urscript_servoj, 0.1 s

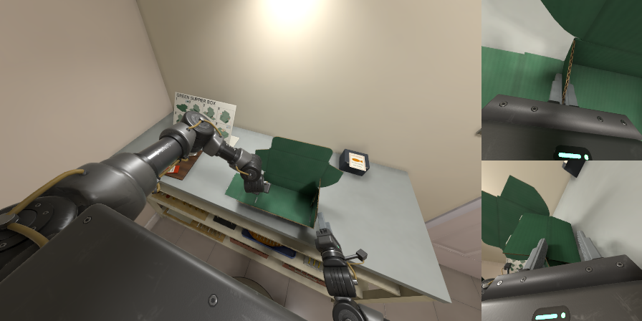R joints 28 34 -101 104 72 -27 -99, 493 -166 932, 96 23 -18, 1 -65 -76, 58. L joints 77 15 -122 90 -41 -45 -21, 582 132 878, 56 0 -83, 2 -100 2, 2. Torso joints 878. Base. Camera 117 33 1574, 62 28 -74, 42 -91 0
servoj([0.4892, 0.6007, -1.7711, 1.8096, 1.2595, -0.4743, -1.7361]) # right
rq_move(120) # right
servoj([1.3384, 0.2673, -2.1309, 1.5663, -0.7239, -0.7806, -0.3691]) # left
rq_move(249) # left
set_torso([0.878])
set_base([0.000, 0.000, 0.0000])

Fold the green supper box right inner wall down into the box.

servoj([0.3995, 0.4664, -1.6218, 1.6630, 1.3224, -0.3944, -1.7587]) # right
rq_move(104) # right
servoj([1.3182, 0.2532, -2.1476, 1.5233, -0.6923, -0.7587, -0.4033]) # left
rq_move(254) # left
set_torso([0.877])
set_base([0.000, 0.000, -0.0005])
